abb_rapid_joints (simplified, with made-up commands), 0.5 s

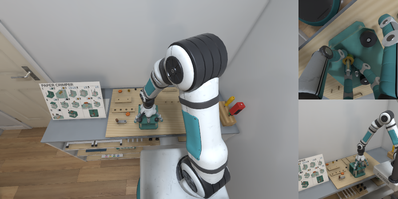R joints -25 25 128 -1 26 26, 427 171 141, 1 -1 -100, 100 0 1, 19, tips 0 -17 146, 89 -29 145, 11 14 146, -11 14 146, -89 -29 146. Torso joints 768. Base. Camera 16 185 905, 59 -3 -81, -5 -100 0
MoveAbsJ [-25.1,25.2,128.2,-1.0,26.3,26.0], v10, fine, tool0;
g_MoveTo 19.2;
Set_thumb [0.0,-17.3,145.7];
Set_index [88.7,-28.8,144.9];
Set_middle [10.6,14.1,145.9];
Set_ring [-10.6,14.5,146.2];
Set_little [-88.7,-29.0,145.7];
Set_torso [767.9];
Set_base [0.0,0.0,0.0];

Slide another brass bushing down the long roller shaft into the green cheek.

g_MoveTo 20.0;
Set_thumb [0.0,-18.6,145.8];
Set_index [89.6,-29.2,144.8];
Set_middle [11.0,15.2,145.9];
Set_ring [-10.5,15.3,145.8];
Set_little [-88.5,-29.0,145.7];
Set_base [0.1,0.0,0.0];
